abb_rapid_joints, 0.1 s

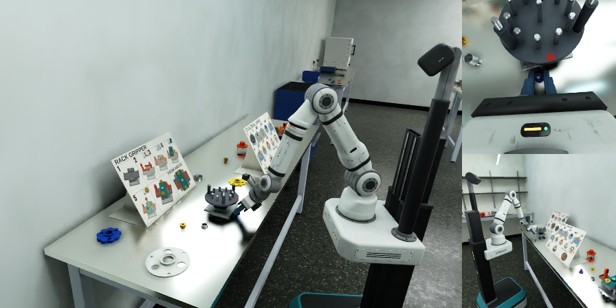R joints -11 29 131 -113 27 -29, 562 -1 23, 54 -33 -78, -52 -85 0, 18. Torso joints 484. Base. Camera 589 1224 763, 1 -93 -36, -100 -3 4
MoveAbsJ [-10.7,29.5,131.0,-113.1,27.3,-29.2], vmax, fine, tool0;
g_MoveTo 18.0;
Set_torso [483.6];
Set_base [0.0,0.0,0.0];

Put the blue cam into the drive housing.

MoveAbsJ [-11.1,25.2,132.5,-106.5,26.1,-36.2], vmax, fine, tool0;
g_MoveTo 0.3;
